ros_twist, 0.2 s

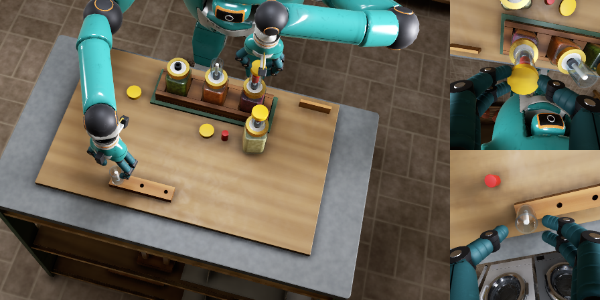R 684 -161 113, 0 1 -100, 16 99 1, 42, tips 0 -30 145, 12 29 147, -12 30 147. L 379 125 240, -13 -4 -99, 12 -99 3, 31, tips 0 24 145, 12 -24 146, -12 -25 147. Base. Camera 1229 186 1479, -44 -6 -90, -25 97 6

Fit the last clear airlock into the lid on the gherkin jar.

right_twist: {linear: {x: 0.006, y: 0.000, z: -0.003}, angular: {x: 0.00, y: 0.00, z: 0.00}}
right_gripper: {position: 0.043}
right_thumb: {thumb_x: 0.000, thumb_y: 0.000, thumb_z: 0.000}
right_index: {index_x: 0.000, index_y: 0.000, index_z: 0.000}
right_middle: {middle_x: 0.000, middle_y: 0.000, middle_z: 0.000}
left_twist: {linear: {x: 0.002, y: -0.012, z: -0.008}, angular: {x: 0.00, y: 0.04, z: 0.00}}
left_gripper: {position: 0.017}
left_thumb: {thumb_x: 0.000, thumb_y: 0.000, thumb_z: 0.000}
left_index: {index_x: 0.000, index_y: 0.000, index_z: 0.000}
left_middle: {middle_x: 0.000, middle_y: 0.000, middle_z: 0.000}
cmd_vel: {linear: {x: 0.000, y: 0.000}, angular: {z: 0.00}}
